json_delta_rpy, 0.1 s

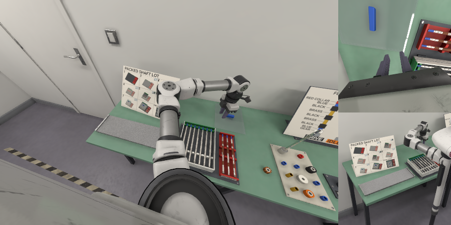R 781 -175 898, -1 0 -100, -93 -37 1, 28. Base. Head 16 49. Camera 245 22 1438, 64 18 -75, 28 -96 0

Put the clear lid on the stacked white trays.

{"arm": {"position": {"x": 16.8, "y": -16.1, "z": -4.4}, "rotation": {"roll": 0.1, "pitch": 0.1, "yaw": -5.1}}}
